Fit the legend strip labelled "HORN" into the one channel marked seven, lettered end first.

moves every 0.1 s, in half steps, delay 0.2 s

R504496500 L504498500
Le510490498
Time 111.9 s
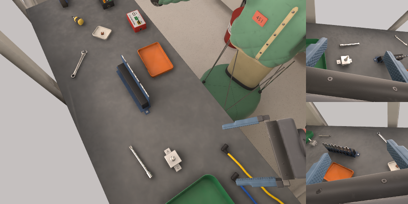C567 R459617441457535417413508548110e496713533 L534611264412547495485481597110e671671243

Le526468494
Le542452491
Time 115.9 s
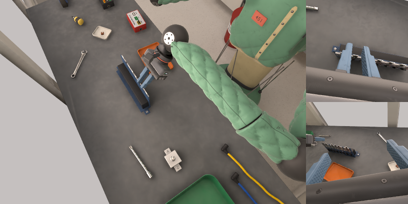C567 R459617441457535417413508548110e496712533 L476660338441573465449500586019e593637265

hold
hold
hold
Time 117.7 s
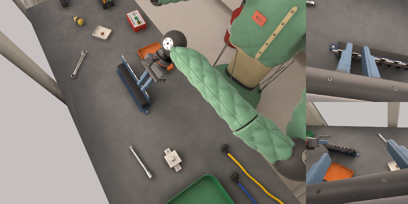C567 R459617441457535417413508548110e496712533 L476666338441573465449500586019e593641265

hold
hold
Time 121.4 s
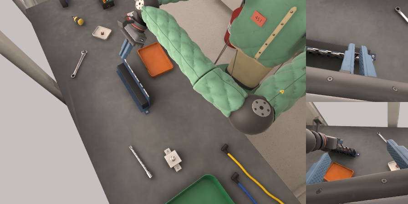C567 R459617441457535417413508548110e495712533 L456659371446573457449512585011e563629295

L503504501
hold
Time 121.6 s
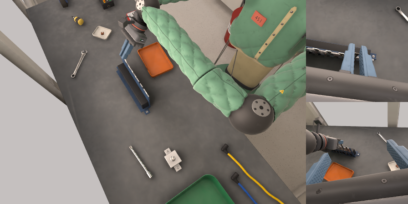C567 R459617441457535417413508548110e495712533 L456660371446572457449513585011e563629295

L501502502503502501500
L504502498509502505500
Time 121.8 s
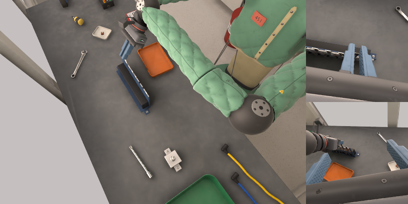C567 R459617441457535417413508548110e495712533 L456660371446572457449513585011e563629295

L506500498514500507500
L507500495515500509500
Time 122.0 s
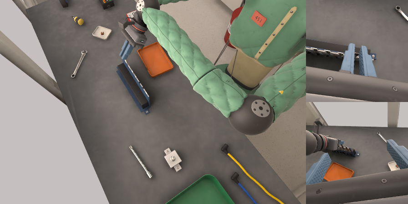C567 R459617441457535417413508548110e495712533 L456661371445572458450512586011e563630295

R502496499 L505500496512500508500
hold
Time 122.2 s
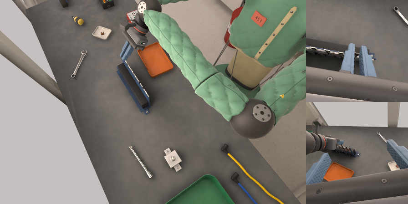C567 R459617441457535417413508548110e495712533 L456661371443573462449505586011e564632293

L504496498503500501500
hold
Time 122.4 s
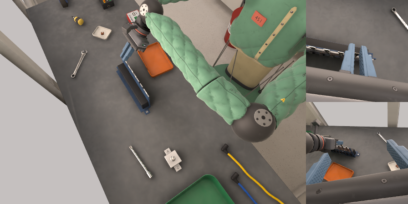C567 R459617441457535417413508548110e495712533 L456661370441573465449501586011e565635291

R504496500
hold
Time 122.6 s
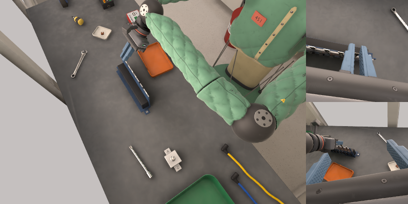C567 R458617441457535417413508548110e495712533 L456661370441573465449500586011e566635290

hold
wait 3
L504502498
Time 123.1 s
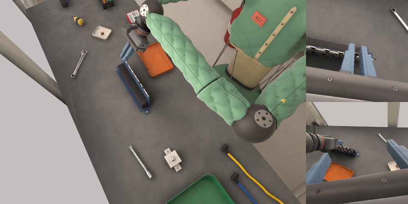C567 R459617441457535417413508548110e495712533 L457661370441573465449500586011e566635290

L504508498
L504516498
L504520498
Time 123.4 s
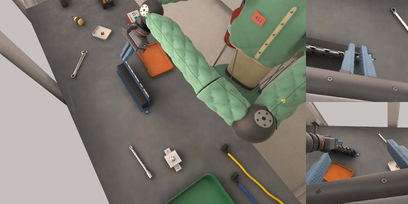C567 R459617441457535417413508548110e495712533 L457661370441573465449500586011e566635290

L504518498
L502514499
